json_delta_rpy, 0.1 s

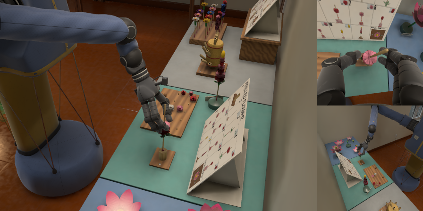R 853 -291 198, 55 -13 -83, 3 -98 17, 48, tips 0 -36 176, 15 34 178, -15 35 179. Camera 1182 -1127 981, -31 72 -62, 92 40 1

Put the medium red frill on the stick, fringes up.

{"arm": {"position": {"x": -7.0, "y": 1.5, "z": 5.1}}}
